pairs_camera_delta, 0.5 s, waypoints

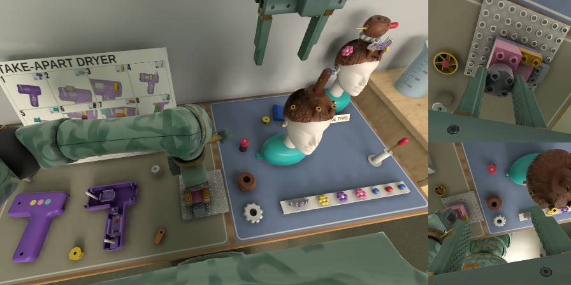R 116 -153 328, 0 54 84, 99 -14 9, 71. L -51 91 490, 0 54 84, 28 81 -52, 30. Base. Head -9 57. Camera 546, 0 -54 -84

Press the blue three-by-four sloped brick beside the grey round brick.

R: position x=+0 y=+0 z=+0 | L: position x=-2 y=-15 z=-21 rotation rx=-0.1 ry=-0.1 rz=-0.2 grip=+15 | base forward=+0 left=+0 turn_left=+0.0
